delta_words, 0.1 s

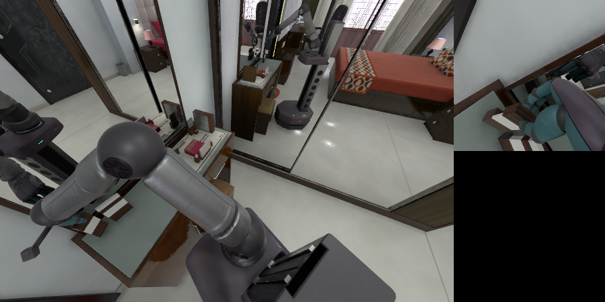R -557 602 184, 2 98 18, -99 0 13, 13, tips 15 31 124, 24 59 126, 6 60 125, -10 40 61, -21 40 55. Base. Head -38 48. Camera 775, 0 75 67, 100 0 0

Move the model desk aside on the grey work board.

R up 6 close 13t503520493i498489496m500491496r500501497l500500498 B500500500 E500500
